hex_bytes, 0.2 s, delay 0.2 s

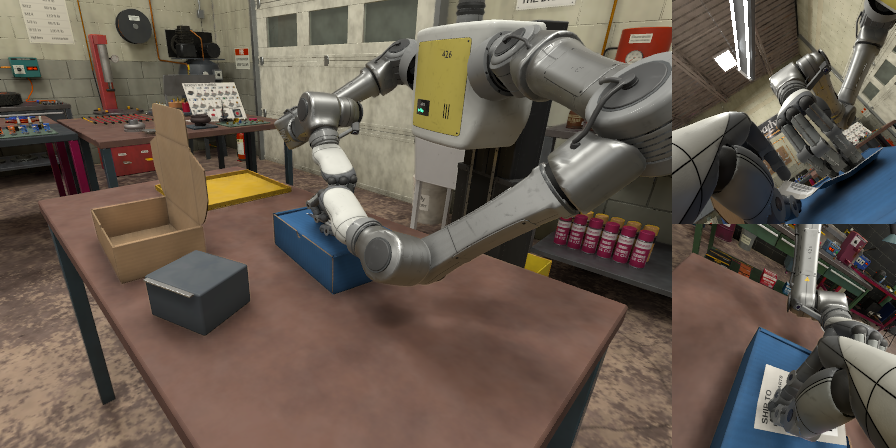R 20 291 772, 5 100 1, 31 0 -95, 0, tips 18 46 133, 25 53 135, 6 50 133, -11 54 131. L -23 275 698, -45 54 71, 29 84 -45, 9, tips 16 -32 134, 17 -69 135, 7 -47 80, -11 -43 72. Base. Camera 383, 0 38 93, 100 -1 0

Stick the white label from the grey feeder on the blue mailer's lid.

7FF805801800800800FFF80882D7F08007F17FB8007F37FD80080080080084C789800800800E99800800800800800800800800800800800800800800800
